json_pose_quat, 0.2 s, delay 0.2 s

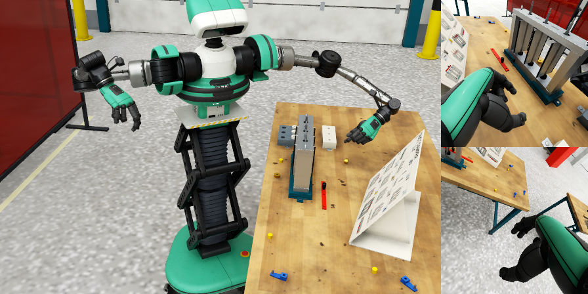R 311 -428 351, -2 -1 -100, 82 57 -2, 68, tips 15 5 124, 24 88 125, 6 88 125, -9 40 66, -21 39 59. L 310 486 116, -51 -50 -70, -70 71 0, 25, tips 15 -19 124, 15 -75 125, 6 -44 74, -10 -40 66, -22 -39 59. Base. Camera 1678 -653 1012, -81 33 -49, 38 93 0
{"right": {"position": [0.311, -0.428, 0.351], "rotation": [0.006, -0.462, -0.887, 0.009], "gripper": 0.068, "thumb": [0.015, 0.005, 0.124], "index": [0.024, 0.088, 0.125], "middle": [0.006, 0.088, 0.125], "ring": [-0.009, 0.040, 0.066], "little": [-0.021, 0.039, 0.059]}, "left": {"position": [0.310, 0.486, 0.116], "rotation": [0.359, 0.348, -0.853, 0.146], "gripper": 0.025, "thumb": [0.015, -0.019, 0.124], "index": [0.015, -0.075, 0.125], "middle": [0.006, -0.044, 0.074], "ring": [-0.010, -0.040, 0.066], "little": [-0.022, -0.039, 0.059]}, "base": [0.000, 0.000, 0.000]}

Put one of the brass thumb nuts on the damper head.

{"right": {"position": [0.311, -0.429, 0.351], "thumb": [0.015, 0.006, 0.124], "ring": [-0.010, 0.040, 0.066], "little": [-0.020, 0.039, 0.059]}, "left": {"position": [0.320, 0.486, 0.095], "rotation": [0.360, 0.341, -0.856, 0.143], "little": [-0.021, -0.039, 0.059]}}
